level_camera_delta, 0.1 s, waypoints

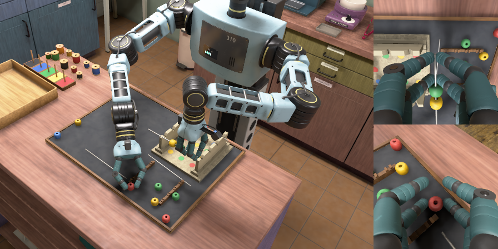R -98 909 720, 18 62 -76, -97 0 -22, 17, tips 19 -17 131, 19 17 131, -19 19 131, -19 -19 131. L 79 807 769, 5 100 -3, -60 0 -80, 0, tips 19 7 131, 19 -9 131, -19 -8 131, -19 8 131. Base. Camera 949, 5 67 74, 100 -8 0

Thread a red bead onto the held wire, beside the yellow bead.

R500490505501504495491t500503498i500493497m500491496r500508497 L499500501499501501500t500496498i500506497m500506497r500494497 B501500500
